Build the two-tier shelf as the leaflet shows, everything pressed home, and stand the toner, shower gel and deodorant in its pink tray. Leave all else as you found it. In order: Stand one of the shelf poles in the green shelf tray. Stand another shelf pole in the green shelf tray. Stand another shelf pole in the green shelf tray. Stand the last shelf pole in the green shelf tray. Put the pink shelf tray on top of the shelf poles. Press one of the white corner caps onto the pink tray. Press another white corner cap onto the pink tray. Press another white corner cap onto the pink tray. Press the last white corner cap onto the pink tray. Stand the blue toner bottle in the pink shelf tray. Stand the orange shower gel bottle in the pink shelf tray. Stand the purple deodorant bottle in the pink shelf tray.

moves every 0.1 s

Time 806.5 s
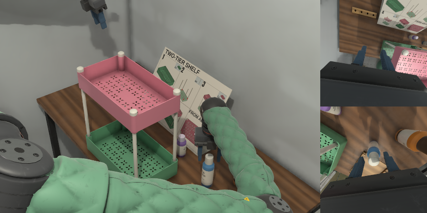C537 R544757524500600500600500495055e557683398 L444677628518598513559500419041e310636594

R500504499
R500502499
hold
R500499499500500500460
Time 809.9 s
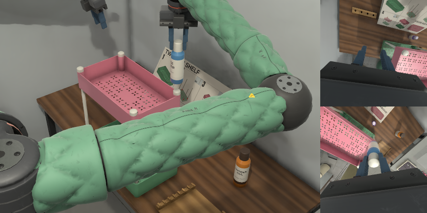C537 R512654543500600500600500494028e561623426 L444677628518598513559500419041e310636594

R450495527e478481545
R449499527e476493546
R451498527e474499547
R452498527
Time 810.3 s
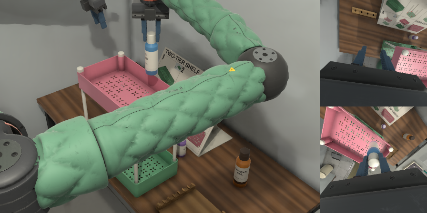C537 R491654555500600500600500494028e552616442 L444677628518598513559500419041e310636594

R451498527
R450498527
R451498527
R449499527e462499546
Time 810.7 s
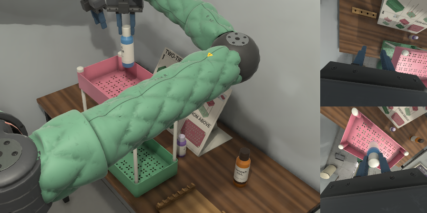C537 R471654567500600500600500494028e540616459 L444677628518598513559500419041e311636595

R452502526e464500540
R461514521
R470527515
R484539507
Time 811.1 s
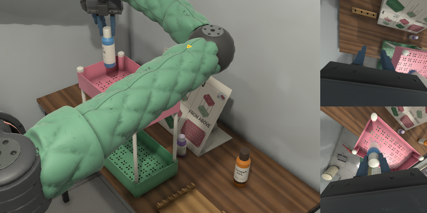C537 R455663576501600500600499495028e529618472 L444677628518598513559500419041e311636595

R495542502
R500537499e495524506
R500529497e495516506
R499516497e495509505
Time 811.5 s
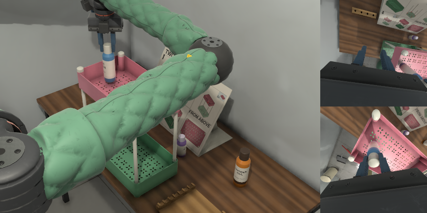C537 R455678576500600500600500495028e529626473 L444677628518598513559500419041e311636595

Re494507506
R499497499
hold
hold
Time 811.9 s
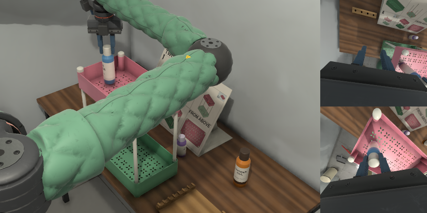C537 R455678576500600500600500495028e529627473 L444677628518598513559500419041e311636595

R500500498
R500502498
R500503498
R500503498
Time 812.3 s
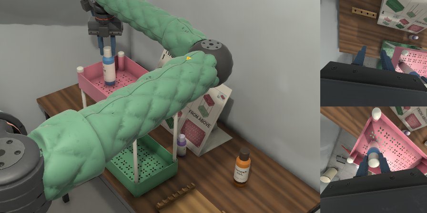C537 R455680576500600500600500495028e529628473 L444677628518598513559500419041e311636595

R499503498
R499504499
R500498498
hold
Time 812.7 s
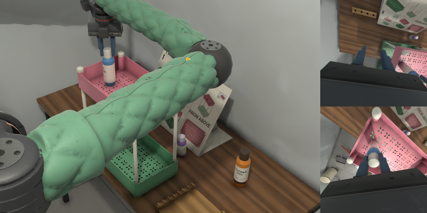C537 R455681576501600500600499495028e529628473 L444677628518598513559500419041e311636595

hold
hold
hold
R499498498
R499498498500500500526
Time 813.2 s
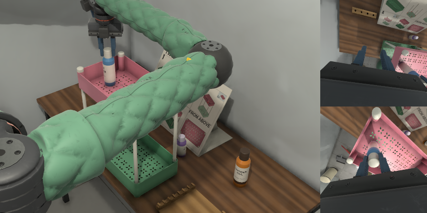C537 R455681576500600500600500495028e529629472 L444677628518598513559500419041e311636595

hold
hold
hold
hold
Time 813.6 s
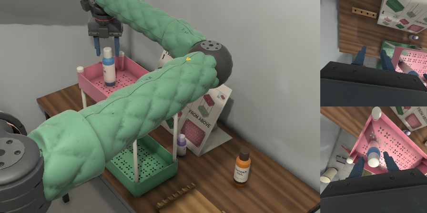C537 R455681576500600500600500495054e529628473 L444677628518598513559500419041e311636595

hold
hold
R499489499
R500475499500500500507
R509466494
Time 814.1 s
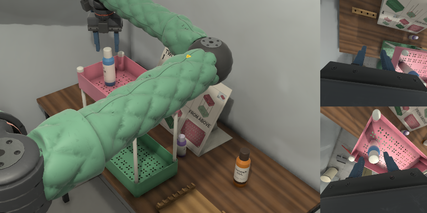C537 R455674577500600500600500495060e529626473 L444677628518598513559500419041e311636595

R523468488
R538477482e519490480
R549488478
R553497476
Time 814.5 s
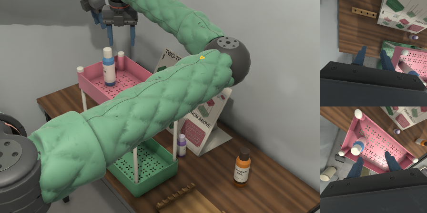C537 R472667569500600500600500495061e537621463 L444677628518598513559500419041e311637595

R554498476
R552499476
R550499476e520503472
R551498476e520502470
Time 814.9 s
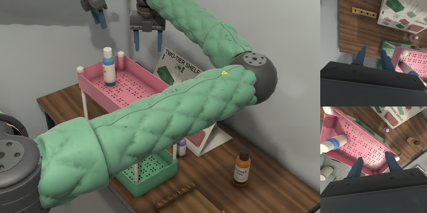C537 R494667560500600500600500495061e549623448 L444677628518598513559500419041e311637595

R552497476e518504471
R554499476e517504470
R552500476
R553499477
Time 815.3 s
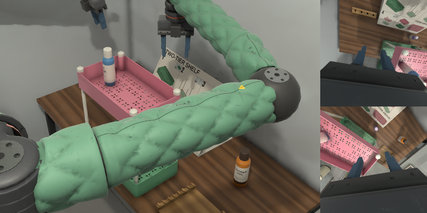C537 R516667551500600500600500495061e557623433 L444677628518598513559500419041e310637595

R552501476
R551505476e511505474
R552508476
R551512477
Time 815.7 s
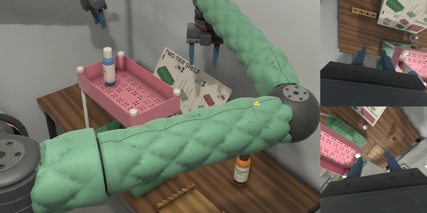C537 R537670542500600500600500495061e563625419 L444677628518598513559500419041e310636594

R550518478
R548523479e506513480
R545529479
R539533482
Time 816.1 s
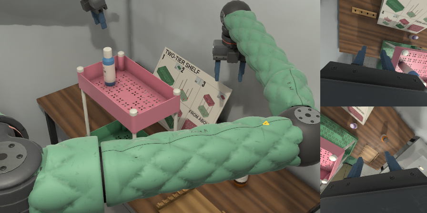C537 R555679535500600500600500495061e567630408 L444677628518598513559500419041e310637595

R536538483
R531544485
R528548486e499524496
R521550489e498522500
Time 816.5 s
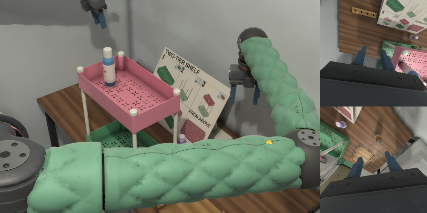C537 R570700528500600500600500495061e568639401 L444677628518598513559500419041e310637594

R517551491
R512555493
R510553495
R506555496e493528510
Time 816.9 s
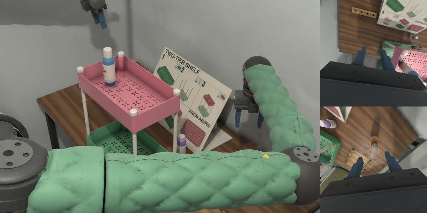C537 R574720527500600500600500495061e567649400 L444677628518598513559500419041e310637594

R503554497e492527512
R501546498e492524513
R500536498e493521513
R500520499
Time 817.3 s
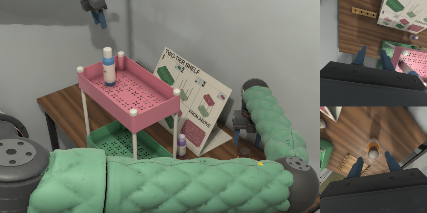C537 R575741526500600500600500495061e565657402 L444677628518598513559500419041e310636594

hold
hold
R499498498
hold
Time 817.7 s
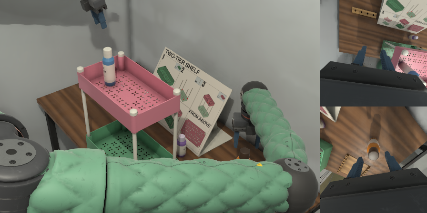C537 R575742526500600500600500495061e565658402 L444677628518598513559500419041e310636594

hold
R500499499
R500501499
R499503498
R499503497
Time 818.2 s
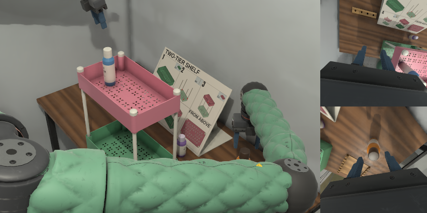C537 R575744526500600500600500495061e565659402 L444677628518598513559500419041e310637594

R500503497
R500503497
R499503498
R499503498
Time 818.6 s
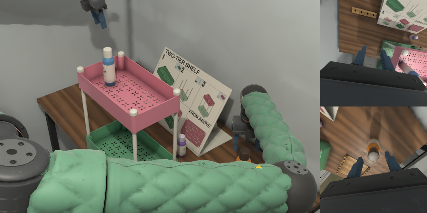C537 R575745525500600500600500495061e564660402 L444677628518598513559500419041e310636594

R500504499
R500505499
R500505499
R500504498
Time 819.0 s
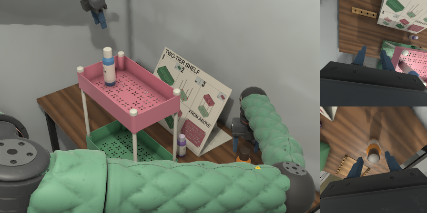C537 R575748526500600500600500495061e564661402 L444677628518598513559500419041e310637594

R500504498
R499505498
R499505498
R500505499
